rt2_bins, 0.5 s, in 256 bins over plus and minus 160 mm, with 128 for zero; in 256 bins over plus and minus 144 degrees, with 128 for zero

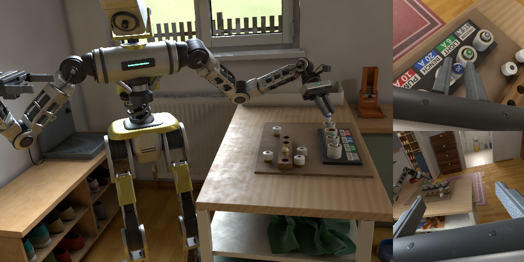R 314 -298 388, 37 93 -7, 93 -37 -1, 110. L 284 648 138, 73 6 -68, 9 -100 0, 21. Base. Camera 1417 -118 599, -91 21 -36, 26 96 -9

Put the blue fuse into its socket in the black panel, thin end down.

0 128 128 128 128 128 128 0 129 137 119 128 128 128 229 128 128 128
